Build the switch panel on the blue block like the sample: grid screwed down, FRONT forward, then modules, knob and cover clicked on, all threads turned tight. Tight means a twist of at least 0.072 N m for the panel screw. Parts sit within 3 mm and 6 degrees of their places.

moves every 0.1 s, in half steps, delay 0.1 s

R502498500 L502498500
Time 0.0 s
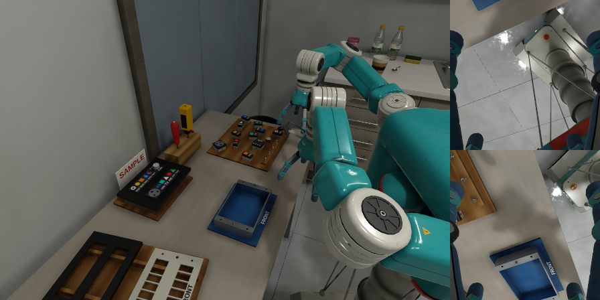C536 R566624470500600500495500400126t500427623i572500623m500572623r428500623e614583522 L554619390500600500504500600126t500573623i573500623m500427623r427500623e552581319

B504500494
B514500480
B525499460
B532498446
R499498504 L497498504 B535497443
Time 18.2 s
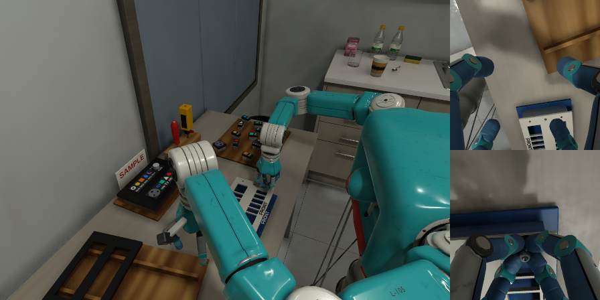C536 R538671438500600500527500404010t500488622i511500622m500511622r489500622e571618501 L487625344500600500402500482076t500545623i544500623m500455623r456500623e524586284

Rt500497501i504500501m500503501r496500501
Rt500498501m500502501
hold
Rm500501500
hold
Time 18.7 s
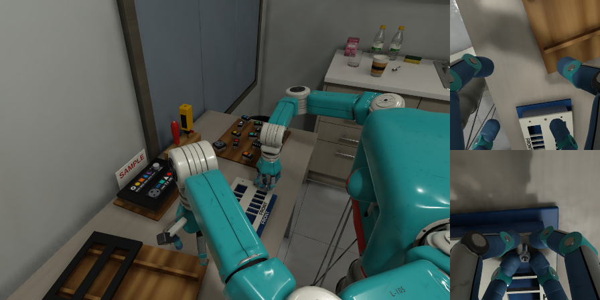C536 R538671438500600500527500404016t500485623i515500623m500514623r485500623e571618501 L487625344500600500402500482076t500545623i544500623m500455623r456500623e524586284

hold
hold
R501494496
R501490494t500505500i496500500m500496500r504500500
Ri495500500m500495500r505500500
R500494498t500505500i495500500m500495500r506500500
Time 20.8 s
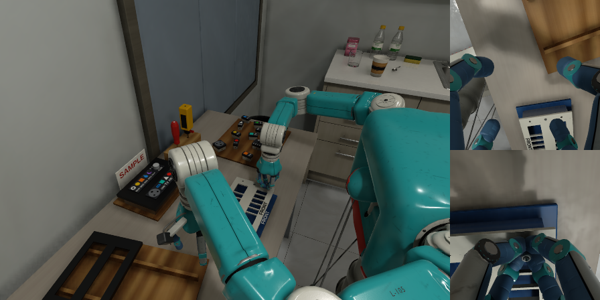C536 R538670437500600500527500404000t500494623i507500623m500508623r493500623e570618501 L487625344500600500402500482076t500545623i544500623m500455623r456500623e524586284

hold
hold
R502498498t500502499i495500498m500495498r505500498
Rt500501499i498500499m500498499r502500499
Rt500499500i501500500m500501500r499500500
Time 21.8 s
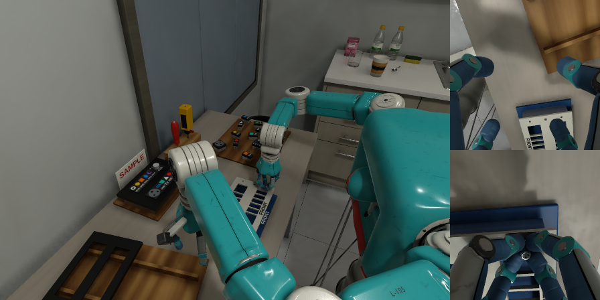C536 R537671437500600500527500404009t500490623i511500624m500512623r489500624e570618500 L487625344500600500402500482076t500545623i544500623m500455623r456500623e524586284

hold
Rr498500500
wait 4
R502494500
R502492500t500504500i495500500m500495500r505500500
R502492500t500505500i494500500r506500500
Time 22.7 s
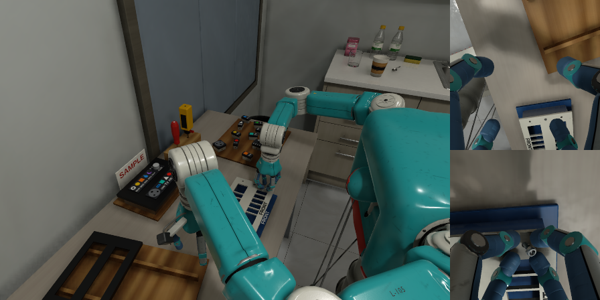C536 R537671437500600500527500404017t500485623i516500624m500515623r484500624e570618501 L487625344500600500402500482076t500545623i544500623m500455623r456500623e524586284

Rt500505500i493500500m500494500r506500500
Rt500505500i493500499m500494499r507500499
Rt500505500i493500499m500494499r507500499
Rt500502498i495500497m500496497r505500497
Rt500504497i492500495m500492496r507500495
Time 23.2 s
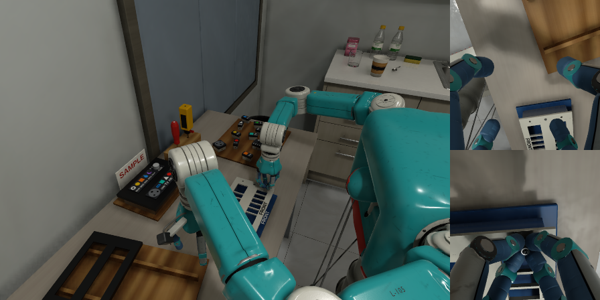C536 R537670437500600500527500404006t500491624i510500625m500510624r490500625e570617501 L487625344500600500402500482076t500545623i544500623m500455623r456500623e524586284

Rm500493496
hold
Rm500494497r507500497
hold
hold
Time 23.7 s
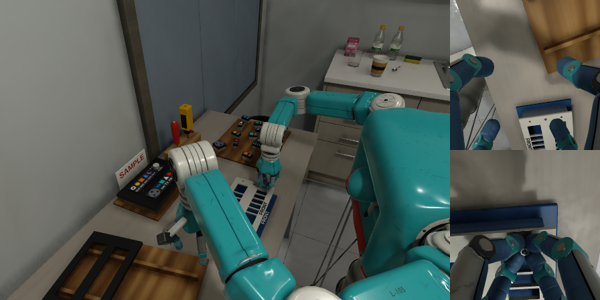C536 R537670437500600500527500404005t500491623i509500624m500509623r491500623e570617501 L487625344500600500402500482076t500545623i544500623m500455623r456500623e524586284

R502500498
R502504498t500503499i495500498m500495498r505500498
R502504500t500501499i498500499m500498499r502500499
Rt500499500i501500500m500501500r499500500
Rt500498500i502500500m500502500r498500500
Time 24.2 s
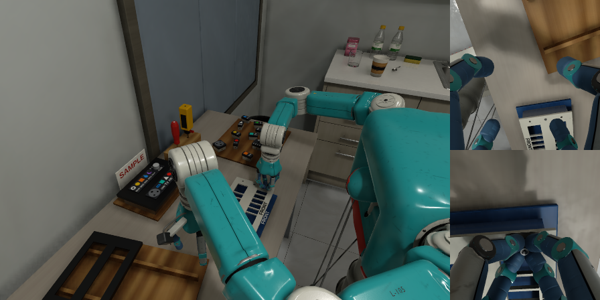C536 R537671437500600500528500404006t500490623i509500624m500509624r490500624e570618501 L487625344500600500402500482076t500545623i544500623m500455623r456500623e524586284

Rt500497500i503500500m500503500r497500500
Rt500496500i504500500m500504500r495500500
Ri505500500m500504500
hold
Rr499500500
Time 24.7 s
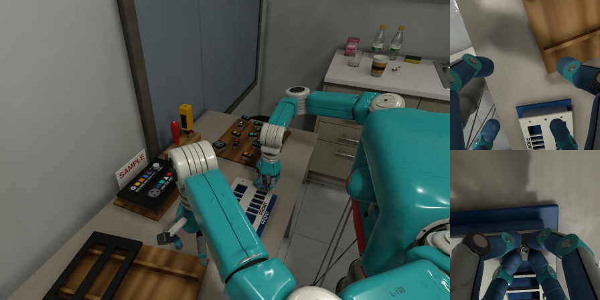C536 R537671437500600500527500404015t500485623i514500624m500514624r485500624e570618501 L487625344500600500402500482076t500545623i544500623m500455623r456500623e524586284

Ri501500500
hold
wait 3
R502482498t500497500i502500500m500503500r497500500
R503468505
R508466528
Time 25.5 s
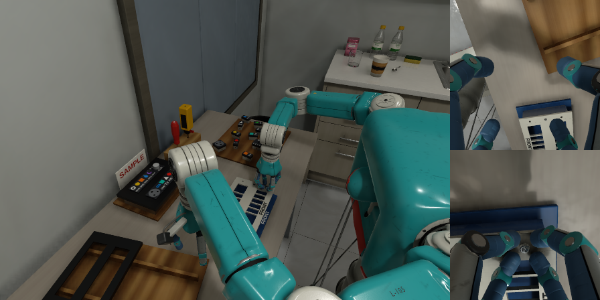C536 R538669437500600500527500404019t500484623i516500624m500516624r484500624e570616501 L487625344500600500402500482076t500545623i544500623m500455623r456500623e524586284

R515476555e537474543
R521490581 Le498502502
R523500593r500500499
R524506597
R523506601 L502496498
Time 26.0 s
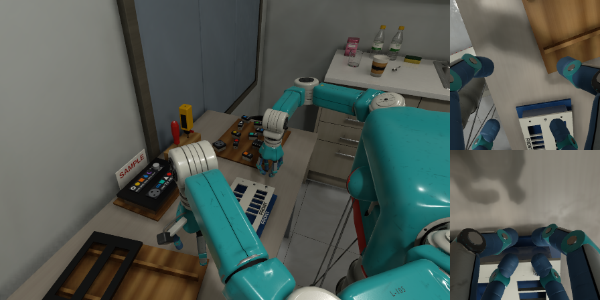C536 R541666453500600500528500404022t500482623i517500624m500518624r482500624e582612512 L487625344500600500402500482076t500545623i544500623m500455623r456500623e524586284

R526506600
R526506600498500500500
R523506601
R523506601
R524506599
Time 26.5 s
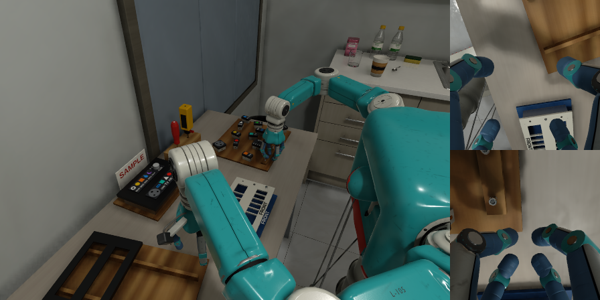C536 R548668483500600500528500404022t500482623i517500624m500518624r482500623e608605526 L487624344500600500402500482076t500545623i544500623m500455623r456500623e524586284

R524504597
R523504593
R520504585
R514506561
R510508536
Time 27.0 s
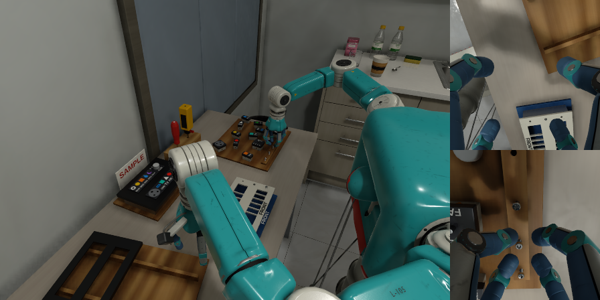C536 R554670506500600500528500404022t500482623i517500624m500518624r482500623e620600528 L487624344500600500402500482076t500545623i544500623m500455623r456500623e524586284

R506508515
R501508504
R500508500
R500506498
R502502498
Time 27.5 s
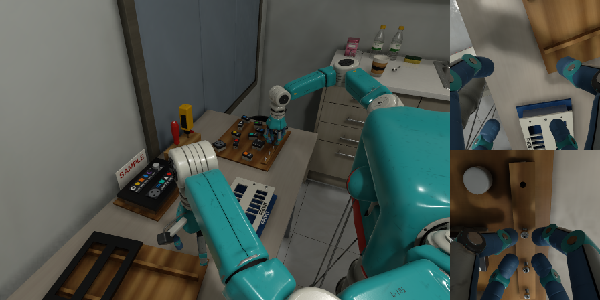C536 R555673511500600500528500404022t500482623i517500624m500518624r482500623e622601528 L487624344500600500402500482076t500545623i544500623m500455623r456500623e524586284

hold
hold
R500498500
R500500500t500501499i498500499m500498499
R500510500i499500499r502500500
R502520500t500501500
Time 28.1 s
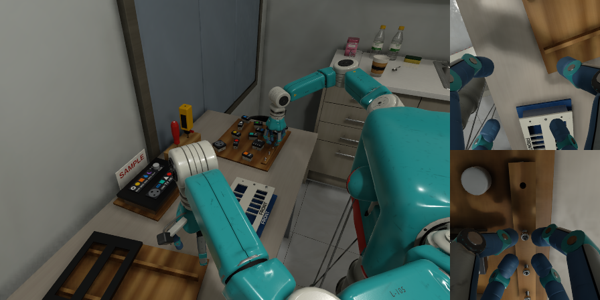C536 R555674511500600500528500404020t500483623i517500623m500517623r482500623e622601528 L487624344500600500402500482076t500545623i544500623m500455623r456500623e524586284

R502526500r501500500
R502522500
R500512500
Re498496500 Le500500500
hold
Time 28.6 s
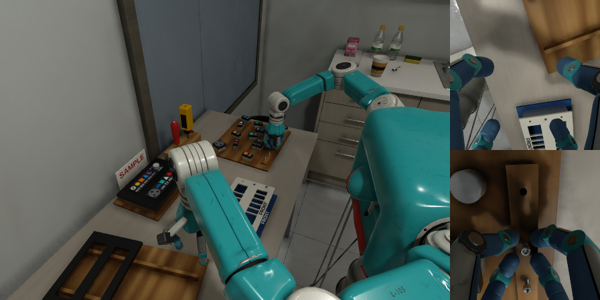C536 R555679511500600500528500404019t500483623i516500623m500516623r484500623e621603528 L487624344500600500402500482076t500545623i544500623m500455623r456500623e524586284

Rt500504500i497500500m500497500r504500500
Rt500505500i496500500m500496500
Rt500505500i496500500m500496500r505500500
Rt500505500i496500500m500495500r505500500
Rt500505500i496500500m500495500r505500500
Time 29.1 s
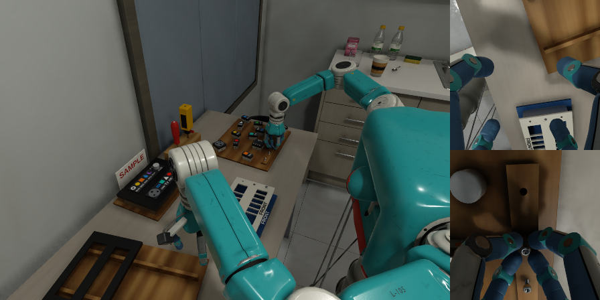C536 R555679511500600500528500404009t500489623i512500623m500512623r488500623e621603528 L487624344500600500402500482076t500545623i544500623m500455623r456500623e524586284

Rt500505500i495500500m500495500r505500500
Rt500500499i495500500m500500499r505500500
Rt500503498i497500498m500496498r503500498
Rt500505497i494500496m500492496r507500496
hold
R502496500
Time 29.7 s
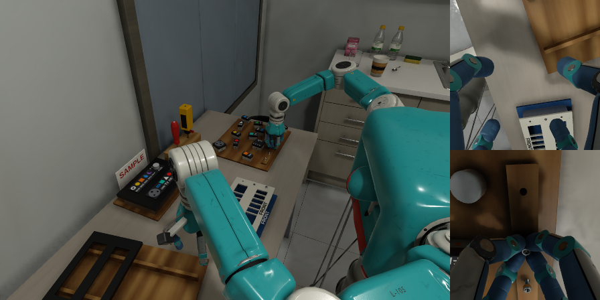C536 R555679511500600500528500404005t500492623i510500623m500510623r491500623e621603528 L487624344500600500402500482076t500545623i544500623m500455623r456500623e524586284

R502484500m500493497r506500497
R501472496
R495464479
R489464458
R479474430
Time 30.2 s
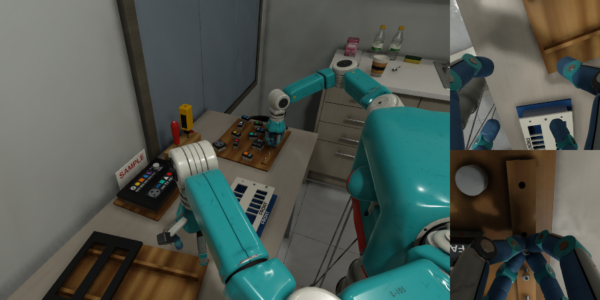C536 R554674508500600500528500404005t500492623i510500623m500510624r491500623e620601528 L487624344500600500402500482076t500545623i544500623m500455623r456500623e524586284

R473482408
R469484397
R469484393
R469486393
R469486393
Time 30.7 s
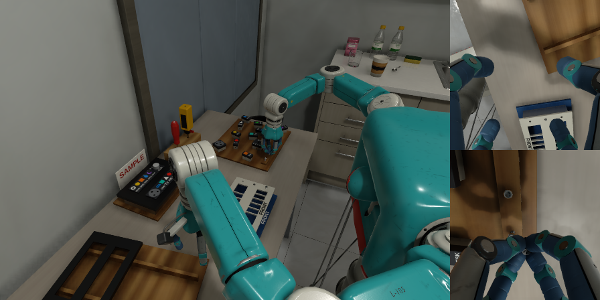C536 R546669483500600500528500404005t500492623i510500623m500510624r491500623e602609523 L487624344500600500402500482076t500545623i544500623m500455623r456500623e524586284

R469486395e414516459
R469486395
R469486395
R471484394
R471486396502500500500
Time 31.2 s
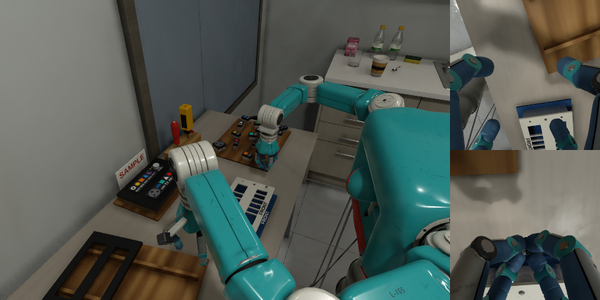C536 R538667458500600500528499404005t500492623i510500623m500510624r491500623e583612513 L487625344500600500402500482076t500545623i544500623m500455623r456500623e524587284

R471486396
R469486395500500502500
R469486393
R471486396
R471486396
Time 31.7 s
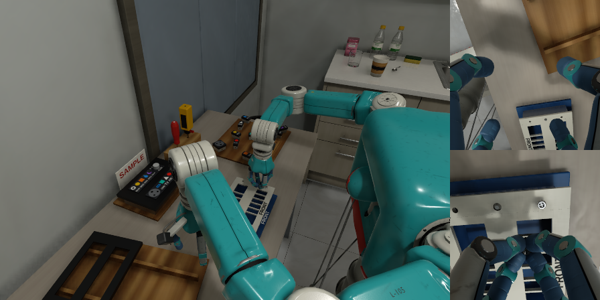C536 R528664427500600500527500404005t500492623i510500623m500510624r491500623e560614487 L487624344500600500402500482076t500545623i544500623m500455623r456500623e524587284

R469486393
R469486393
R472486400
R475488409
R484502438
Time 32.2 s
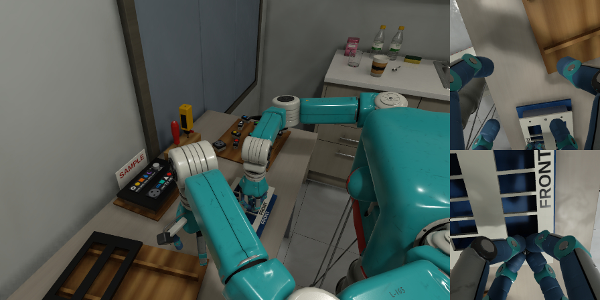C536 R519661399500600500527500404005t500492623i510500623m500510624r491500623e551611460 L487625344500600500402500482076t500545623i544500623m500455623r456500623e524587284

R492516466t500503499i496501498m500492496r507501496
R498518488
R500512498
R502508500500500500500t500504498i495501497r505501497
R502506500
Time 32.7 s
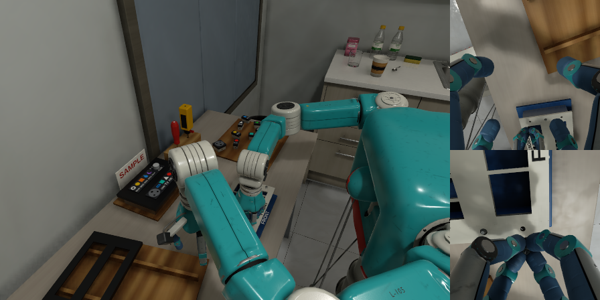C536 R517664392500600500527500404005t500491624i510500623m500510623r492500623e551612456 L487625344500600500402500482076t500545623i544500623m500455623r456500623e524587284

hold
R502500500
hold
hold
R500500500
R500504502
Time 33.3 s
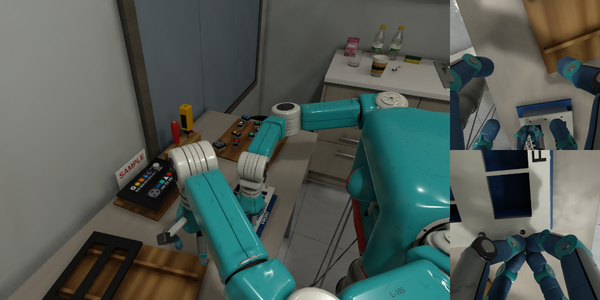C536 R517665392500600500527500404005t500492623i510500622m500510623r492500623e551613456 L487624344500600500402500482076t500545623i544500623m500455623r456500623e524587284

R500506502
R499508504
R500508502
R500508500
R502508498
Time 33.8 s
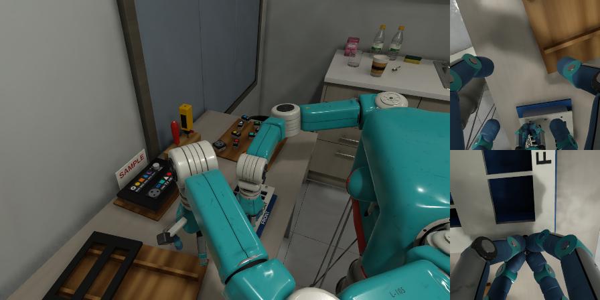C536 R517668393500600500527500404005t500492623i510500622m500510623r492500623e551614456 L487624344500600500402500482076t500545623i544500623m500455623r456500623e524587284

R502508498
hold
R502500500
hold
hold
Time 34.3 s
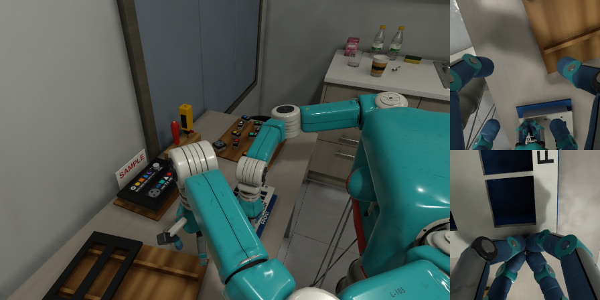C536 R517670393500600500527500404005t500492623i510500622m500510623r492500623e551615456 L487624344500600500402500482076t500545623i544500623m500455623r456500623e524587284

R502502500
R502506500t500503499i496500499m501494497r504500498
Rt500501499i499500499m500498499r501500499
Rt500499500i501500500m500501500r499500500
Rt500498500i502500500m500502500r498500500
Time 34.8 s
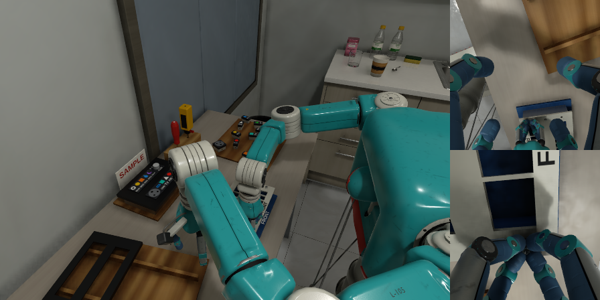C536 R517671393500600500527500404006t500491624i511500623m500511624r491500623e551616456 L487624344500600500402500482076t500545623i544500623m500455623r456500623e524587284

Rt500497500i503500500m500503500r497500500
Rt500496500i504500500m500504500r496500500
Rt500495500r496500500
Ri501500500
Rr498500500
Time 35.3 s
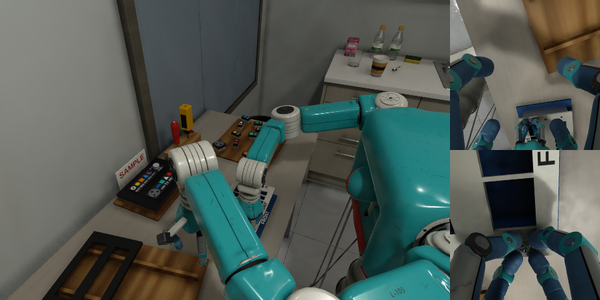C536 R517671393500600500527500404015t500486624i515500623m500514624r487500623e551616456 L487624344500600500402500482076t500545623i544500623m500455623r456500623e524587284

hold
hold
Ri501500500
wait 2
R502482498t500498499i503500500m500502499r497500500
R503468505
R509466530t500498500m500502500
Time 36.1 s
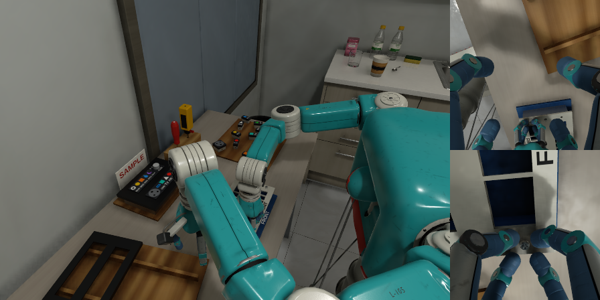C536 R517668393500600500527500404020t500483623i517500623m500516623r484500623e551614456 L487625344500600500402500482076t500545623i544500623m500455623r456500623e524587284

R519478558
R526490584
R530498596
R531502603
R530502600
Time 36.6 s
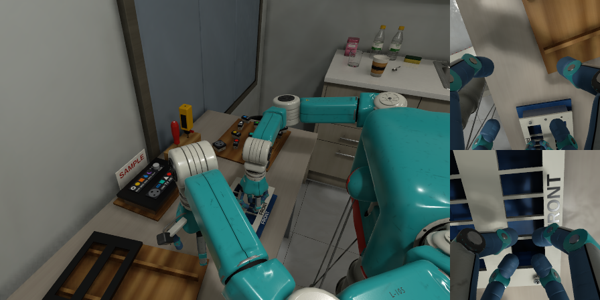C536 R523666412500600500527500404022t500482623i518500623m500517623r482500623e554614473 L487625344500600500402500482076t500545623i544500623m500455623r456500623e524587284

R530502600
R532502599
R532502601
R532504601
R530504598
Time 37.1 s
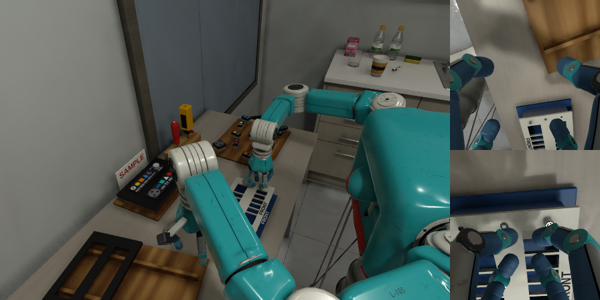C536 R532667442500600500527500404022t500482623i518500623m500517623r482500623e571614502 L487624344500600500402500482076t500545623i544500623m500455623r456500623e524587284

R530502598
R531502603
R532502601
R530502598
R530504598
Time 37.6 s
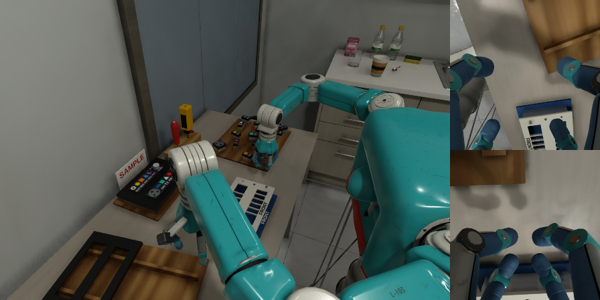C536 R539668466500600500528500404022t500482623i518500623m500517623r482500623e587611516 L487624344500600500402500482076t500545623i544500623m500455623r456500623e524587284

R530504600498500500500
R530502598
R529502594
R526502586
R520504562
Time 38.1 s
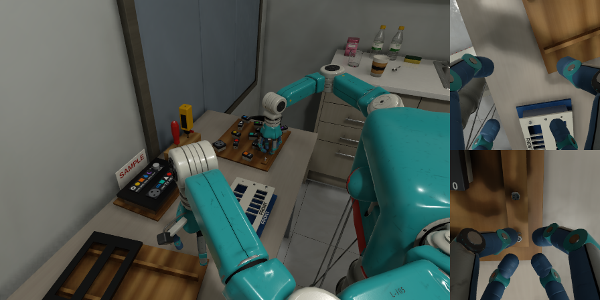C536 R547670493500600500528500404022t500482623i518500623m500517623r482500623e608605526 L487624344500600500402500482076t500545623i544500623m500455623r456500623e524587284

R512506537
R506508515
R503508505
R502508500
R500506498
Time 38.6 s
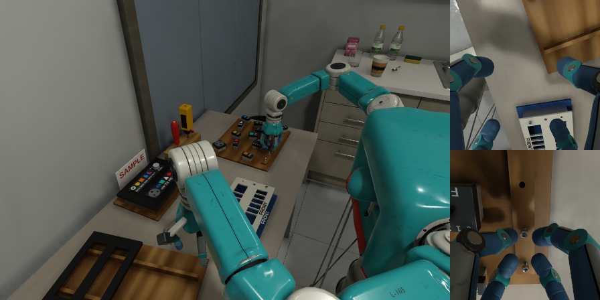C536 R550672500500600500528500404022t500482623i518500623m500517623r482500623e614604527 L487624344500600500402500482076t500545623i544500623m500455623r456500623e524587284

R500502498
hold
R502498500
hold
R502500500t500502500i498500501m500499500r501500501
R502508500t500504498i496500498m500494497r504500498
R502520502t500501500i498500500m500499500r501500500
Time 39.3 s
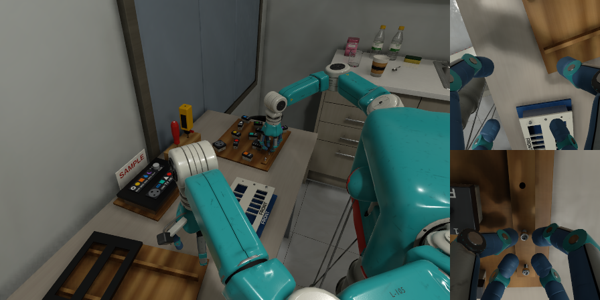C536 R549674500500600500528500404021t500483623i517500623m500517623r483500623e614605527 L487624344500600500402500482076t500545623i544500623m500455623r456500623e524587284

R500524502
R500522500
R500512498
hold
R502498500
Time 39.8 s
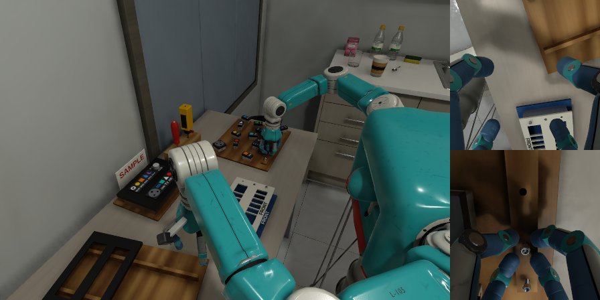C536 R549679500500600500528500404019t500483623i516500623m500516623r484500623e613607527 L487624344500600500402500482076t500545623i544500623m500455623r456500623e524587284

Rt500505500i496500500m500496500r504500500
Ri495500500m500495500r505500500
Rt500506500i495500500m500495500r505500500
Rt500506500i495500500m500494500r505500500
Rt500505500i495500500m500494500r505500500
Rt500504500i495500500m500496500r505500500
